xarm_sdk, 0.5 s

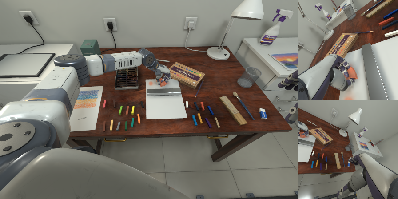R 449 -168 1081, 0 0 -100, 100 0 0, 96, tips 15 -12 123, 21 106 124, 4 106 125, -13 107 122, -28 104 102. L 672 241 767, 0 0 -100, -81 59 0, 19, tips 15 -25 125, 21 -69 126, 5 -48 121, -12 -69 122, -17 -32 72. Base. Camera 116 36 1325, 55 30 -78, 47 -88 0
right.set_servo_cartesian([448.7, -168.1, 1080.8, -180.0, 0.0, 90.0])
right.set_gripper_position(850)
right.move_thumb(15.0, -12.0, 123.1)
right.move_index(21.1, 105.6, 124.2)
right.move_middle(4.0, 106.3, 125.3)
right.move_ring(-12.5, 106.7, 121.6)
right.move_little(-28.1, 104.4, 102.2)
left.set_servo_cartesian([671.6, 241.5, 767.3, -179.9, 0.0, -126.3])
left.set_gripper_position(167)
left.move_thumb(15.0, -24.8, 124.6)
left.move_index(21.1, -69.3, 125.5)
left.move_middle(4.6, -47.9, 121.4)
left.move_ring(-12.3, -68.6, 121.9)
left.move_little(-17.4, -32.5, 72.1)
base.move(0.0, 0.0, 0.0)

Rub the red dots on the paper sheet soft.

right.set_servo_cartesian([449.3, -168.1, 1080.4, -179.9, 0.0, 90.0])
left.set_servo_cartesian([668.9, 253.3, 766.9, -179.8, -0.1, -126.3])
left.set_gripper_position(156)
left.move_thumb(15.1, -26.5, 124.3)
left.move_index(21.0, -67.5, 125.6)
left.move_middle(4.3, -51.7, 123.5)
left.move_ring(-12.2, -68.0, 121.6)
left.move_little(-17.3, -32.7, 72.1)
base.move(0.1, -0.1, 0.0)
